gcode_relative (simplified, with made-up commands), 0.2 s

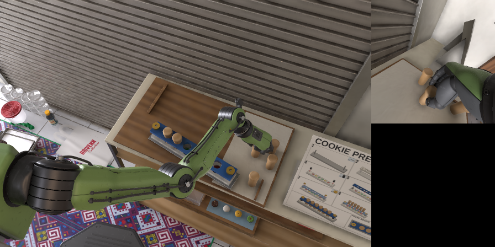R 492 -624 82, 10 -1 -99, -15 -99 0, 30, tips 15 23 124, 24 67 126, 7 68 125, -10 40 66. Base. Camera -133 -541 1210, 50 15 -85, 22 -97 -4

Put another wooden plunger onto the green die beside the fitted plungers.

G91 G1 X2.3 Y4.7 Z5.4 A0.0 B0.0 C0.5 S13.9
M100 (thumb) 0.0 2.1 -0.4
M100 (index) -0.8 -2.2 -0.1
M100 (ring) 0.0 0.0 -2.0
